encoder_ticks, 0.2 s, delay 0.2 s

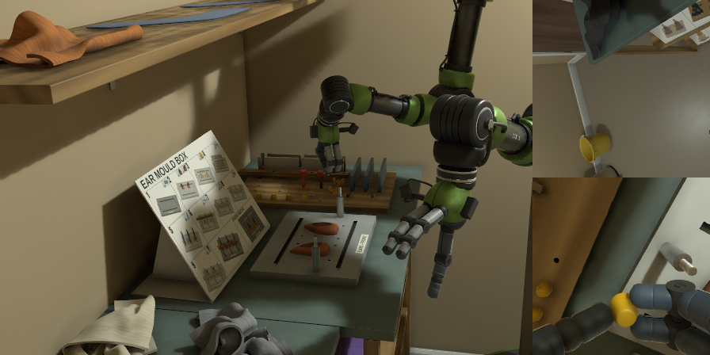R joints -2 3 104 -42 -106 -98, 478 -281 130, 0 -1 -100, 5 100 -1, 10, tips 0 -14 129, 12 14 131, -12 13 130. L joints 25 29 82 0 -105 0, 683 497 233, 66 30 -69, -63 -29 -72, 126, tips 0 75 145, 12 -74 147, -12 -74 147. Torso joints 718. Base. Camera 1176 1286 690, -30 -90 -31, -94 33 -5
2030,2087,3229,1569,846,932,10,0,-14,129,12,14,131,-12,13,130,2329,2379,2985,2048,853,2051,126,0,75,145,12,-74,147,-12,-74,147,718,0,0,2048

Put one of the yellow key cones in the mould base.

1903,2075,3225,1588,915,874,0,0,-11,128,12,10,128,-12,10,129,2329,2379,2984,2048,853,2050,126,0,75,145,12,-74,147,-12,-74,147,718,0,0,2048
